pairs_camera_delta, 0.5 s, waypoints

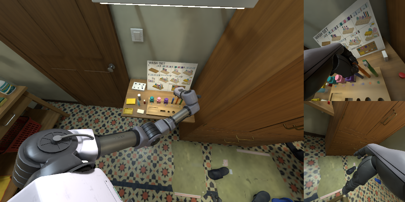R 310 581 556, 0 50 87, 71 -61 35, 96, tips 15 -12 123, 26 105 124, 5 106 125, -16 106 122, -40 102 103. L 223 -37 814, 3 42 91, 19 89 -42, 1, tips 14 -40 124, 22 -61 126, 5 -51 124, -12 -43 56, -28 -41 51. Base. Head 45 60. Camera 856, 0 -50 -86

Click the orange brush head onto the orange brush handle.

R: position x=+0 y=+1 z=-1 thumb thumb_x=+0 thumb_y=+0 thumb_z=+0 index index_x=+0 index_y=+0 index_z=+0 ring ring_x=+0 ring_y=+0 ring_z=+0 | L: position x=-1 y=+1 z=-1 rotation rx=-0.3 ry=-0.1 rz=+0.1 grip=-1 thumb thumb_x=+6 thumb_y=-26 thumb_z=-12 index index_x=-2 index_y=+24 index_z=-10 middle middle_x=+0 middle_y=+3 middle_z=-1 ring ring_x=+0 ring_y=+0 ring_z=+0 little little_x=+0 little_y=+0 little_z=+0 | base forward=+0 left=+0 turn_left=+0.0
